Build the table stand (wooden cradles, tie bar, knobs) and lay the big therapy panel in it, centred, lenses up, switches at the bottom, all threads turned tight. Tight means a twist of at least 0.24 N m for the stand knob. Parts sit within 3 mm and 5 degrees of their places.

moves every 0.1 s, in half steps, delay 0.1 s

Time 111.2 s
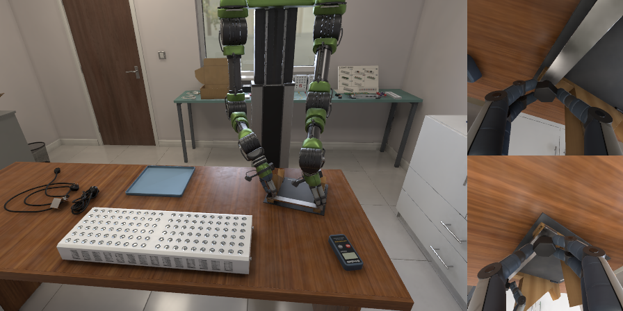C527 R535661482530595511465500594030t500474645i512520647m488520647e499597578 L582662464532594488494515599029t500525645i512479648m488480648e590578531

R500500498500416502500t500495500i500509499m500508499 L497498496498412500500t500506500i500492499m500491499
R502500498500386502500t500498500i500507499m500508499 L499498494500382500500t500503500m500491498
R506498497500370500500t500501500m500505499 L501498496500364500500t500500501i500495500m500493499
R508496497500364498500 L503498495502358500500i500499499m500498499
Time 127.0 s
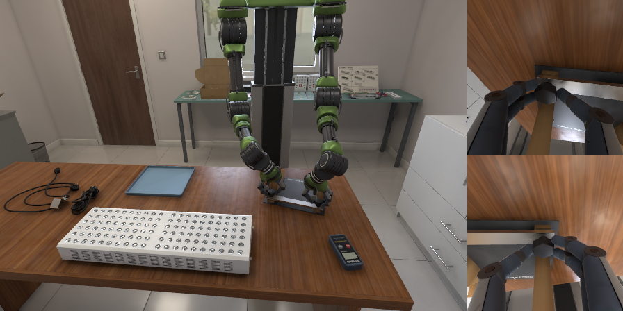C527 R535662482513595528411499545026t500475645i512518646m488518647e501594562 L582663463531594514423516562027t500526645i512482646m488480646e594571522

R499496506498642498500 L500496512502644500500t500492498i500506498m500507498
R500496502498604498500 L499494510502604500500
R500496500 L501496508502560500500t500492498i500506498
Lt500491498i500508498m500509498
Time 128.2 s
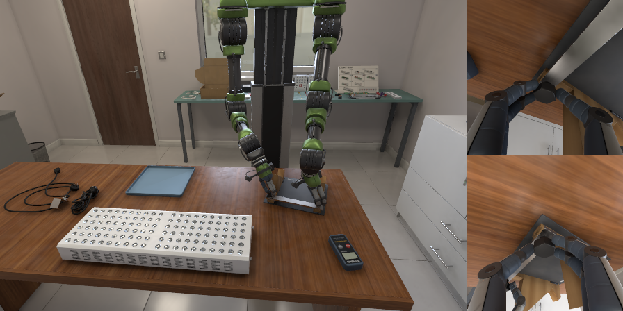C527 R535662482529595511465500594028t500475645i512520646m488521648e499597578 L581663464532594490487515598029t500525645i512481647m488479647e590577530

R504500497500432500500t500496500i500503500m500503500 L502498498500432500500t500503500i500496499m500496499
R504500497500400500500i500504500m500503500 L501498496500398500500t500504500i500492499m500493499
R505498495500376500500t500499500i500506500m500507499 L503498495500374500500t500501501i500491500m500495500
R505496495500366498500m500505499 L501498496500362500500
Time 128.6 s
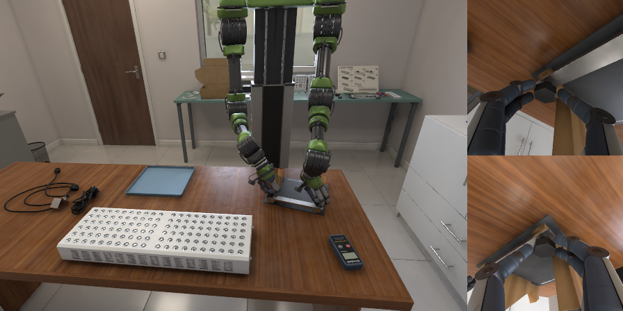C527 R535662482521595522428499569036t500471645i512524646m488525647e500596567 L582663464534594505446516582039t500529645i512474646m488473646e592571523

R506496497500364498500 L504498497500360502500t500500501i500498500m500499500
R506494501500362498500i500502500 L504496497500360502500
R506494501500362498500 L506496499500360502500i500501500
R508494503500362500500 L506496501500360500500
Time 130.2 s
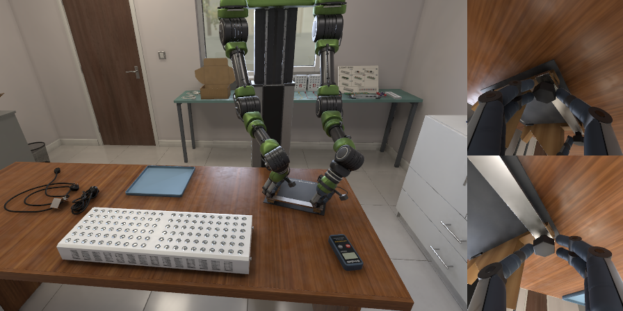C527 R536662482478595522429500430032t500475645i512524646m488524647e512582537 L582662463495594534418515445033t500525645i512475646m488476647e605584537

R496498501500546500500t500499500i500496500m500495500 L497498505500546500500t500501500m500505500
R494498499500580500500i500496500m500495500 L497498505500580500500i500504500m500505500
R494498501500612500500i500496500m500499500 L494498503500610500500i500505500m500501500
R494498501500632500500i500496501 L492498503500630500500m500499500
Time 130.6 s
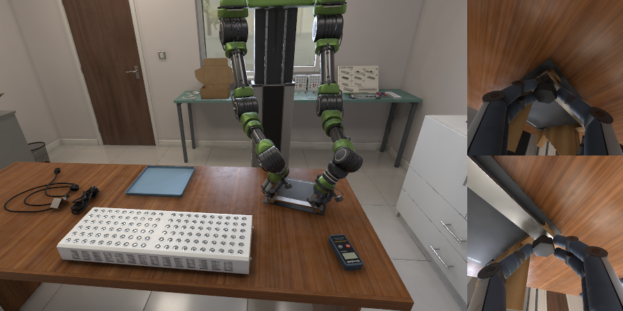C527 R536662482484595527413499452029t500473646i512520646m488520647e510583538 L582663463504594534406515469030t500527646i512480646m488480647e604582533

R494498501498644498500i500496501 L493496505500642500500i500505500
R494498503498648498500i500499500m500499500 L493494505500646500500t500495499i500503499m500505499
R495498505498648498500t500507498i500497498m500495499 L493494507500648502500t500490497i500506497m500509497
R495498507500648498500t500512496i500493496m500491497 L493494509500648502500t500486495i500510496m500512496
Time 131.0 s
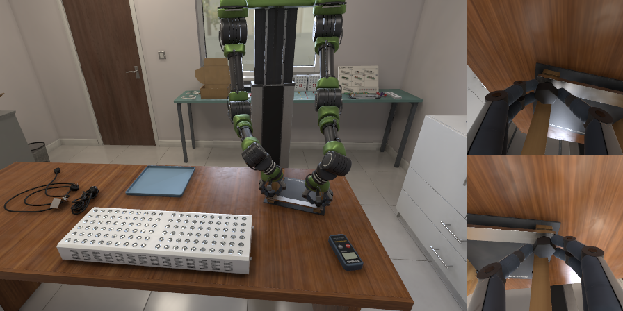C527 R535662482507595529404499527029t500473646i512518647m488520647e503591552 L582663463527594521411516542028t500526645i512481647m488480647e598572523

R495498509500650498500t500514495i500491496m500489496 L496494511500648500500t500487496
R497498508498642498500t500512496i500492497 L496494511500640500500i500511497
R499496506498604498500m500489497 L497494508502602500500
Rt500511497 L497494507502560500500i500511496
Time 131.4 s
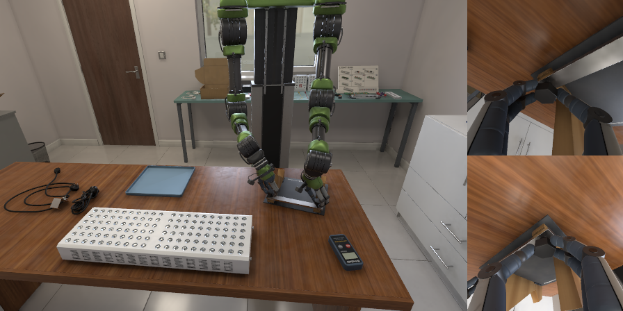C527 R535662482527595516452499588025t500476644i512516646m488519646e500597572 L582663464533594496467516593026t500524645i512481647m488481646e592574526

Lt500489497i500512496
R502496500498506500500 L499494504500508498500
hold
hold
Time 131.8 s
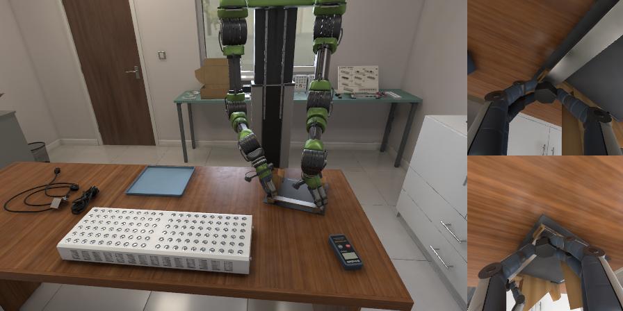C527 R535662482530595510468500595024t500477645i512517646m488519647e499597579 L582663464533594491484515598026t500523645i512481647m488480647e590577529

hold
Rt500505499i500495499m500494498 L498494502500498500500t500495498i500506498m500506498
R500496500500494500500t500501500i500499500m500499500 L498494502500494500500t500501500i500501500m500501500
R502496500500482500500t500499500i500501500m500501500 L498496502498482500500t500502500i500499500m500499500
R502498500500466502500t500497500i500503500m500503500 L498496502498466500500t500503500i500498500m500498500
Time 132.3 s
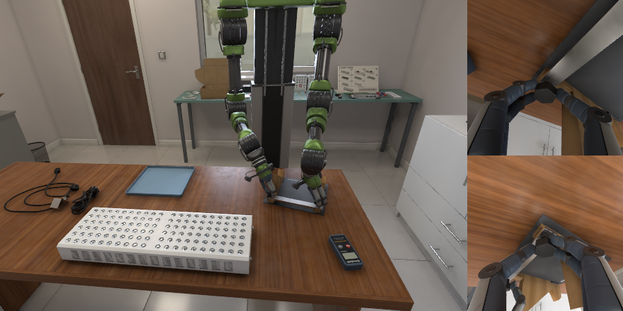C527 R535662482530595510467500595026t500476645i512518646m488520647e499597579 L582663464533594491484515598028t500524645i512480647m488479647e590576529

R502500500500432502500t500496500i500503500m500503500 L500498498498434500500t500504500i500497499m500497499
R504500499500402502500t500494500i500508500m500507500 L501498496500402500500t500504500i500493499m500494499
R504500497500376500500t500494500 L503498495500378500500t500502500
R505498495500366498500m500504499 L503498495500368500500i500496500
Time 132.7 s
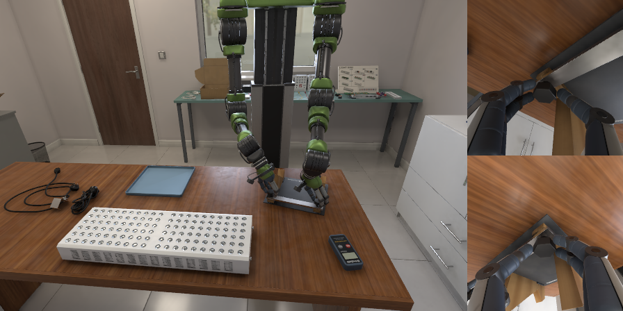C527 R535662482524595518441499581035t500471645i512522646m488524647e500596571 L582663464534594500457516589035t500528645i512476647m488475647e591573524

R506496497500362498500t500500501 L504498497500364500500m500499500
R508494499500362498500t500503500 L504496497500364500500
R506494501500362498500t500503500i500501500 L506496501500364500500
R507496503500362500500 L506496501500364502500t500500501
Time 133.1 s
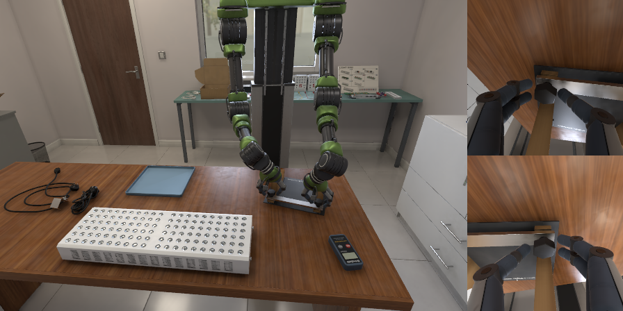C527 R535662482503595530401499511041t500470645i512527647m488528646e504590549 L582663463524594525405516528040t500529645i512472647m488472647e599573523

R507496503502362500500 L507498503500364502500
R507496505502370500500 L505498503500370502500
R507496503502406500500 L503496504500406500500
R503496504502446500500 L500496502500446500500
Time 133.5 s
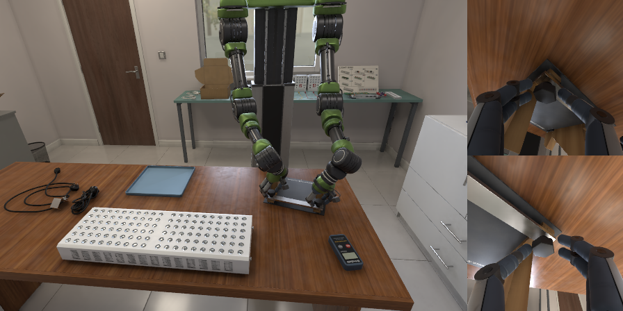C527 R536662482483595526415499448040t500471645i512528647m488528646e510584539 L582663463503594535408516465040t500529646i512472647m488472647e604581533

hold
hold
hold
hold
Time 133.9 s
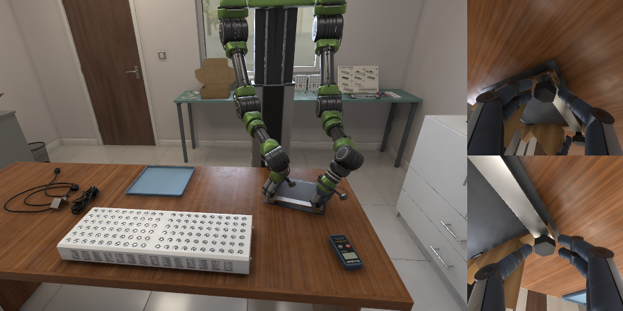C527 R536662482478595522429500429040t500471645i512528647m488528646e513582537 L582662463495594534418516445040t500529646i512472647m488472647e605584537

Rt500505500i500495500m500495500 L501500504t500494500i500505500m500505500
R500500502500504500500 L501500504500504500500
R498500502500508500500i500495500 L501500504500508500500t500494500i500505500m500505500
R498500502500518500500t500499500i500495500m500496500 L500498502500518500500t500499500i500505500m500505500
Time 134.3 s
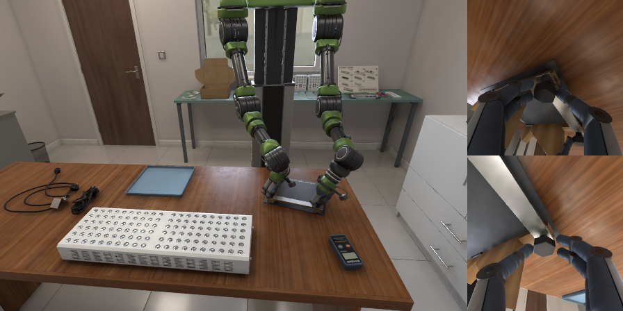C527 R536662482478595522429500430033t500474645i512524647m488524646e512582536 L582663463495594535418516445032t500525646i512476647m488476647e605584537

R496498501498546500500i500495500m500496500 L498498502500546500500i500505500m500505500
R496498499498580500500i500495500m500496500 L496498503498578500500i500505500m500499500
R494498501498612500500i500501500m500496500 L495498505500612500500t500494498i500502499m500502499
R492500503500632498500m500499500 L493498505500632500500t500489497i500504498m500505498
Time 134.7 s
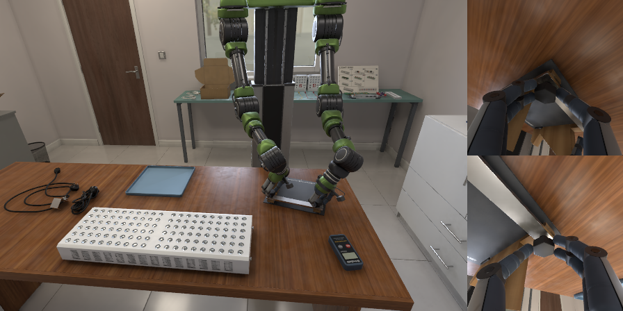C527 R536662482484595526413499451031t500473645i512520647m488521646e508585540 L582663463504594534406516469030t500525646i512480647m488478647e603579530

R493498505500644498500t500505499i500496499m500497499 L493496507500642500500t500490497i500504498
R495498505500648498500t500511498i500491498m500494498 L493496509500646502500t500490497i500505498m500506498
R495496505500650498500t500515496i500489497m500491497 L496494511500648502500t500489496i500505498m500507498
R495498505500650498500 L498494512502650500500t500488496i500506498m500508498
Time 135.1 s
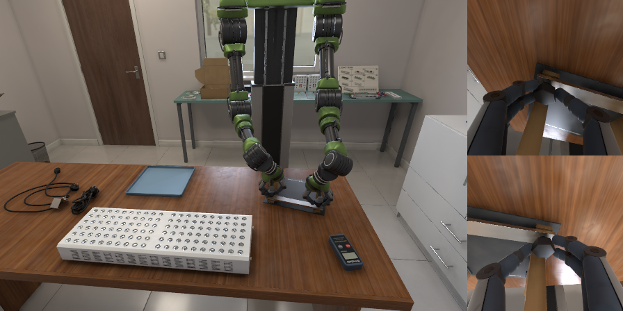C527 R535662482507595530404499526027t500473645i512517646m488519646e502593557 L582663463527594521411516543026t500523645i512481646m488479646e596571522

R495498505498650498500t500514496i500491497m500491497 L500496512502650500500t500487496i500507498m500509498
R497496505498642500500t500513496 L502494512502642498500t500486496
R498496502496604501500 L503494510502602500500m500509497
L503494508502558498500t500487496i500508498
